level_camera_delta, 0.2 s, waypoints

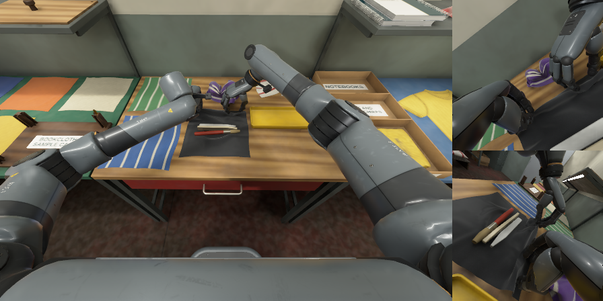R 36 502 568, -1 100 0, -100 -1 -1, 37, tips 16 20 124, 26 74 125, 6 74 125, -15 74 121. L -114 478 548, 7 99 9, 0 9 -100, 0, tips 17 -44 121, 24 -57 124, 6 -55 124, -13 -52 121. Base. Head 0 55. Camera 1305, 0 82 57, 100 0 0

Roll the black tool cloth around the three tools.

R500506500500500500499t500500500i500500500m500500500r500500500 L500500500500500500501t502488495i499510496m500504499r500500500 B500500500
